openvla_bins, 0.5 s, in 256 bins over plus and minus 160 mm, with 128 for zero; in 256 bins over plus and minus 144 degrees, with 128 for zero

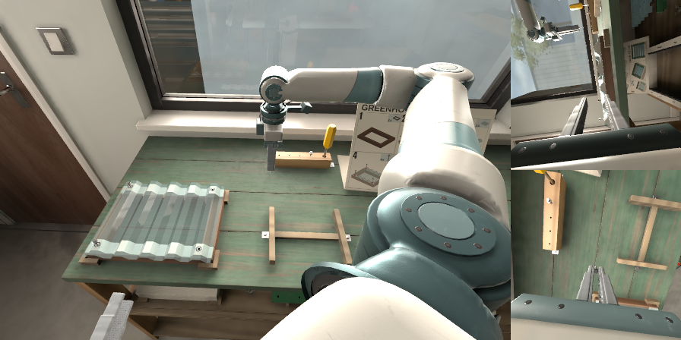R 48 -17 745, 0 72 70, -4 70 -72, 11. L -296 295 523, 4 -70 71, 0 71 70, 40. Base. Head -45 44. Camera 643, 0 -72 -70

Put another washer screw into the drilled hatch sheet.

67 178 73 128 128 128 0 128 128 128 128 128 128 80 128 128 128 128 128
